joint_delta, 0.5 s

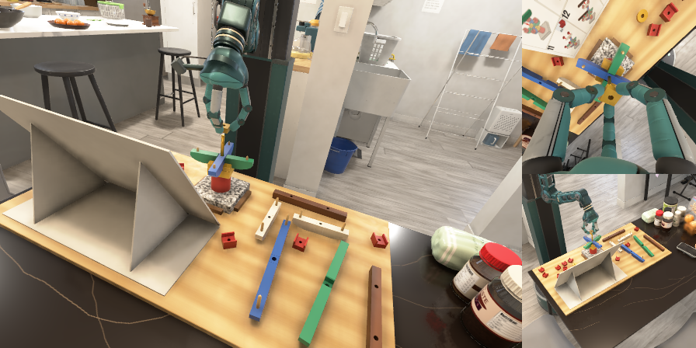R joints -19 -8 121 -9 -74 -168, 383 84 213, 1 -1 -100, -99 -11 -1, 25, tips 0 -17 151, 18 11 152, -21 12 152. Torso joints 831. Base. Camera 888 321 444, -82 -21 -54, -32 94 12

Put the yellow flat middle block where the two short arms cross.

R505492469516547478485t500502499i488498495m513497495
